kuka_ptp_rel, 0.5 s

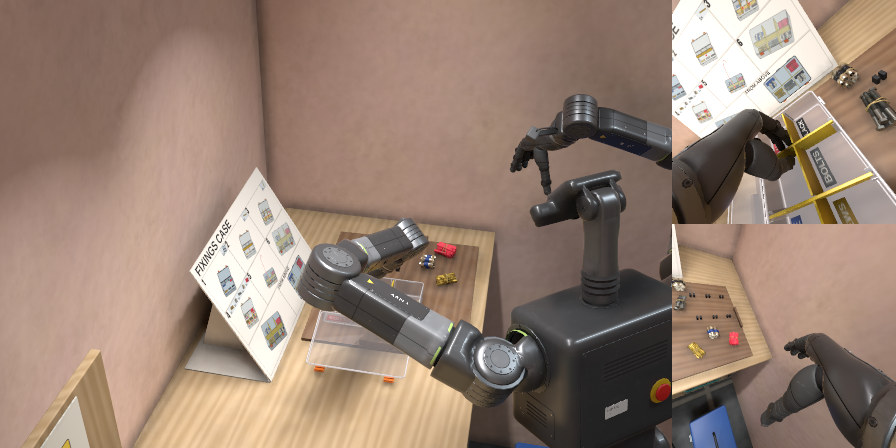R joints 136 46 -84 106 -91 94 -121, 501 -181 275, 0 0 -100, 100 0 0, 96, tips 15 -12 123, 21 106 124, 4 106 125, -13 107 122, -28 104 102. L joints 127 38 -118 109 71 -93 120, 543 238 42, 0 4 -100, -62 -79 -3, 13, tips 15 -33 124, 24 -61 125, 6 -62 126, -10 -41 61, -22 -40 55. Torso joints 151. Camera -765 920 1221, 75 -36 -55, -44 -90 -1

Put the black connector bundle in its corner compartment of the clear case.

L: PTP_REL {A1 1.94, A2 0.36, A3 1.52, A4 -0.32, A5 1.88, A6 -1.68, A7 -1.95}
L: GRIP(13.8)
L: SET_ring({ring_x 0.1, ring_y 0.8, ring_z 3.4})
L: SET_little({little_x 0.1, little_y 0.3, little_z 1.6})
